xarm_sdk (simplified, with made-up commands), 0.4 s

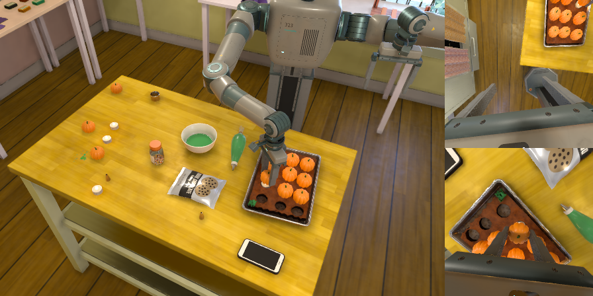R 728 -48 67, 0 0 -100, -85 -53 0, 56. L 429 326 323, 0 0 -100, 0 -100 0, 128. Base. Camera 1614 -67 1075, -70 -13 -71, -19 98 2
right.set_servo_cartesian([728.2, -47.7, 66.7, 180.0, 0.3, -58.3])
right.set_gripper_position(372)
left.set_servo_cartesian([429.0, 326.3, 322.8, 180.0, 0.1, 0.0])
left.set_gripper_position(850)
base.move(0.0, 0.0, 0.0)

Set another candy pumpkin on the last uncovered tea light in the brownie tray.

right.set_servo_cartesian([727.4, -50.0, 41.7, 180.1, -0.3, -58.3])
right.set_gripper_position(351)
left.set_servo_cartesian([429.1, 325.8, 322.9, 180.1, 0.1, 0.0])
base.move(-0.1, -0.1, 0.0)
